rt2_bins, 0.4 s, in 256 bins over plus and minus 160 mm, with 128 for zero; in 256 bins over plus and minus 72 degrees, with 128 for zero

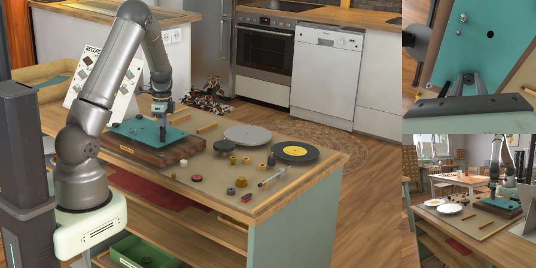R 515 163 88, 0 1 -100, 87 50 0, 26. Base. Camera -681 -1052 784, 70 60 -38, 66 -75 1

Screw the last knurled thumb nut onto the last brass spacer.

0 128 128 128 128 128 42 216 128 128 128
